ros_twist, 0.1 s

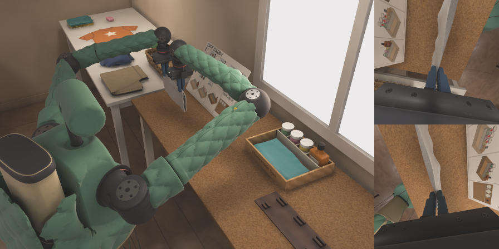R 715 114 181, 0 0 -100, 92 -39 0, 6. L 787 286 181, 0 0 -100, -92 39 0, 6. Base. Camera -388 -909 1057, 60 54 -59, 65 -76 -4

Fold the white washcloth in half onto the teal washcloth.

right_twist: {linear: {x: -0.045, y: -0.145, z: 0.005}, angular: {x: 0.00, y: 0.00, z: 0.00}}
right_gripper: {position: 0.007}
left_twist: {linear: {x: -0.052, y: -0.142, z: 0.003}, angular: {x: 0.00, y: 0.00, z: 0.00}}
left_gripper: {position: 0.007}
cmd_vel: {linear: {x: 0.000, y: 0.000}, angular: {z: 0.00}}
